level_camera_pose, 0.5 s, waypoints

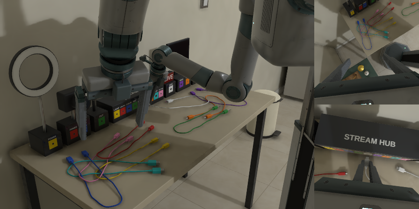R -49 607 1381, -27 94 22, 64 0 77, 18. L -106 353 661, -15 94 31, 90 0 44, 128. Base. Camera 1425, 0 41 91, 100 0 0
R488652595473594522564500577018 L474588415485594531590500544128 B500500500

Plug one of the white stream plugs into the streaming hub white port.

R487653596473594522564500577000
